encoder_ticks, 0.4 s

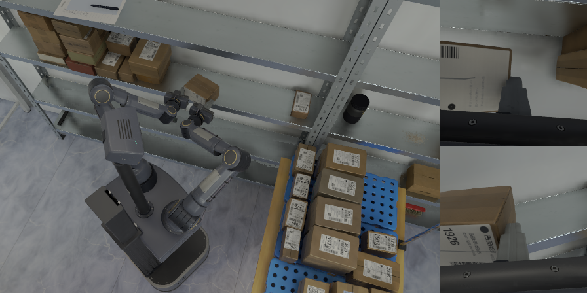R joints -8 53 53 108 42 -69 109, 533 127 1167, 92 30 -25, 30 -95 -4, 0. L joints 19 9 37 131 64 -63 -58, 484 278 1170, 81 47 -34, -50 87 1, 0. Torso joints 576. Base. Camera -184 -619 2583, 36 33 -87, 71 -70 2
1952,2655,2646,3272,2524,1260,3286,0,2260,2150,2469,3540,2773,1336,1386,0,576,0,0,2048

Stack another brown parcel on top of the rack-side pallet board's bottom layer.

1946,2659,2651,3273,2514,1270,3289,0,2255,2151,2477,3540,2767,1348,1390,0,576,7,-2,2038
